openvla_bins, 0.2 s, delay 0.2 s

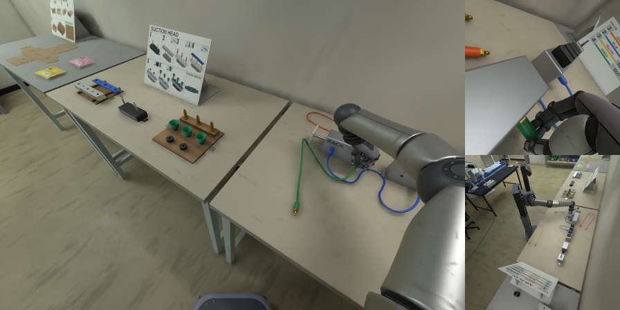R 429 30 626, 5 68 73, 88 31 -35, 7, tips 11 28 105, 19 50 105, 8 45 105, -8 36 47. Base. Head 0 49. Camera 1385, 0 -66 -75

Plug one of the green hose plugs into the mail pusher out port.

128 128 128 128 128 128 0 128 128 128 128 128 128 128 128 128 128 128 128 128 128 128 128 128
